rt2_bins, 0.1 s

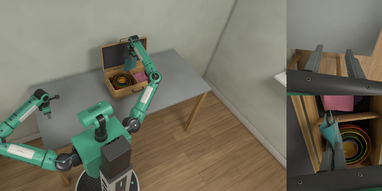R 592 -621 1068, 1 0 -100, -100 10 -1, 3. L 478 184 982, 0 -1 -100, -98 21 0, 44. Base. Camera -577 311 2293, 48 -46 -75, -60 -79 11

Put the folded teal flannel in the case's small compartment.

0 129 113 127 128 128 128 255 128 128 128 128 128 128 154 128 128 128
